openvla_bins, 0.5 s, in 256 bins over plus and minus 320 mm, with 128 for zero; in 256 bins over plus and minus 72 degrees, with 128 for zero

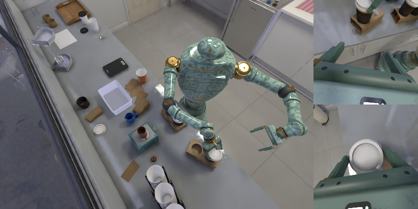R 368 307 1016, 39 79 46, -81 54 -24, 97. L 621 224 999, -73 42 54, -13 -86 50, 110. Base. Camera 1199, -5 -49 -87

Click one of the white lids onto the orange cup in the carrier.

128 128 128 128 128 128 201 128 128 128 128 128 128 255 128 128 128
